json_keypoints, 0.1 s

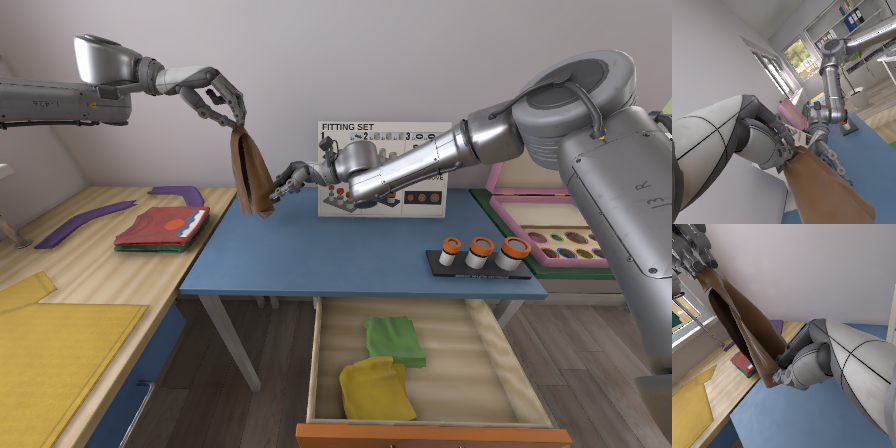R 680 158 928, -39 77 -50, 90 43 -5, 0, tips 17 42 136, 27 55 136, 7 55 136, -11 47 60. L 699 219 1097, 9 -56 -82, -13 81 -57, 0, tips 18 -45 133, 26 -60 135, 7 -59 134, -11 -47 60. Base. Head 0 38. Camera 143 2 1256, 78 0 -62, 0 -100 0
{"right": {"points": [727.1, 65.1, 987.9, 670.9, 153.4, 928.3, 689.0, 162.0, 927.4], "thumb": [16.9, 41.6, 135.6], "index": [26.5, 55.0, 136.0], "middle": [6.9, 54.9, 136.4], "ring": [-10.7, 46.8, 60.2]}, "left": {"points": [687.7, 286.4, 1196.0, 697.6, 227.6, 1091.4, 700.3, 211.3, 1102.7], "thumb": [17.7, -44.8, 133.0], "index": [26.1, -60.4, 134.9], "middle": [6.8, -58.5, 134.5], "ring": [-10.9, -46.9, 60.5]}, "base": [0.0, 0.0, 0.000], "head": [0.001, 0.663]}

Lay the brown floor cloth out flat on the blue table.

{"right": {"points": [725.8, 61.1, 1001.6, 675.2, 147.2, 934.3, 693.7, 155.2, 933.6], "thumb": [18.8, 57.7, 129.8], "index": [24.0, 47.5, 133.3], "middle": [6.5, 47.8, 132.6], "ring": [-10.7, 46.1, 60.3]}, "left": {"points": [691.7, 289.5, 1196.3, 700.9, 233.2, 1090.2, 703.5, 216.6, 1101.1], "thumb": [17.7, -52.9, 130.4], "index": [24.8, -55.1, 133.0], "middle": [6.6, -55.5, 133.1], "ring": [-10.9, -46.9, 60.4]}, "base": [0.2, 0.1, 0.000]}
